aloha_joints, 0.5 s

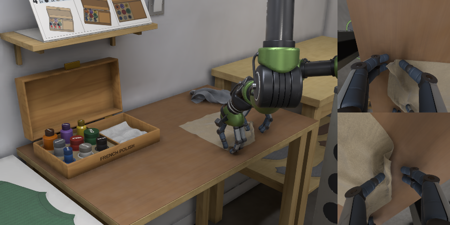R joints -17 -21 97 30 -44 132, 343 -100 837, 1 0 -100, -65 -76 -1, 35, tips 0 -28 145, 12 23 147, -12 25 146. L joints -41 -25 100 -35 -48 -121, 296 92 838, 0 0 -100, 100 0 0, 22, tips 0 20 146, 12 -19 147, -12 -19 147. Torso joints 802. Base. Camera -584 1125 1527, 70 -60 -39, -65 -76 1
[-0.720, -0.440, 1.740, -0.603, -0.835, -2.116, 0.17, 0.000, 0.020, 0.146, 0.012, -0.019, 0.147, -0.012, -0.019, 0.147, -0.302, -0.361, 1.685, 0.517, -0.768, 2.297, 0.28, 0.000, -0.028, 0.145, 0.012, 0.023, 0.147, -0.012, 0.025, 0.146, 0.802, 0.000, 0.000, 0.000]

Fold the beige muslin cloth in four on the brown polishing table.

[-0.732, -0.448, 1.745, -0.609, -0.840, -2.102, 0.27, 0.000, 0.029, 0.145, 0.012, -0.024, 0.147, -0.012, -0.023, 0.147, -0.284, -0.375, 1.689, 0.528, -0.773, 2.272, 0.48, 0.000, -0.043, 0.145, 0.012, 0.034, 0.147, -0.012, 0.038, 0.146, 0.802, 0.000, 0.000, 0.000]
